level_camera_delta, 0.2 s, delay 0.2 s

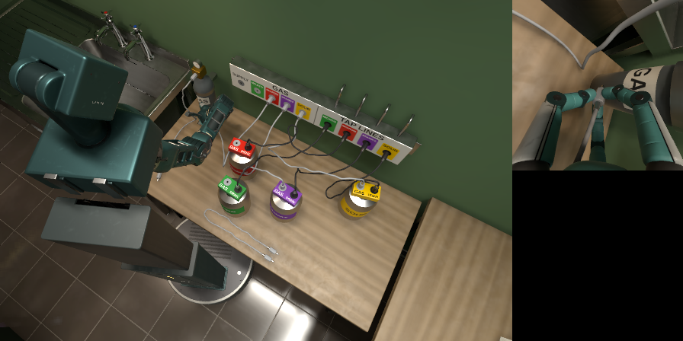R -274 1197 831, -34 72 61, 58 -35 74, 12, tips 0 -11 149, 14 8 150, -14 8 150. Base. Camera 1293, -2 91 41, 100 2 0

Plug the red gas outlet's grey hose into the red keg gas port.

R500461500500500500509t499526482i469483475m532478471 B500500500
